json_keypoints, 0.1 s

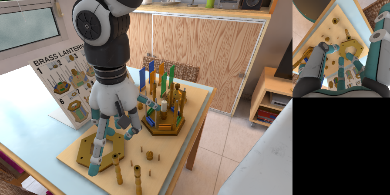R 409 197 186, 0 -1 -100, 97 25 0, 28, tips 0 -22 147, 112 -36 130, 13 18 146, -13 18 146, -112 -37 129. Camera 146 329 488, 63 -52 -58, -64 -77 -1
{"arm": {"points": [408.5, 198.5, 305.9, 385.2, 191.2, 186.0, 431.9, 203.2, 185.9], "thumb": [0.0, -21.9, 146.9], "index": [111.9, -36.5, 130.1], "middle": [12.8, 18.1, 146.4], "ring": [-12.9, 18.0, 146.4], "little": [-112.3, -36.7, 129.4]}}

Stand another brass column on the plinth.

{"arm": {"points": [389.1, 229.1, 291.6, 366.4, 222.6, 171.5, 412.7, 236.7, 171.7], "index": [113.9, -37.1, 128.0], "middle": [12.8, 18.1, 146.1], "ring": [-12.8, 18.1, 146.3], "little": [-112.0, -36.5, 129.8]}}
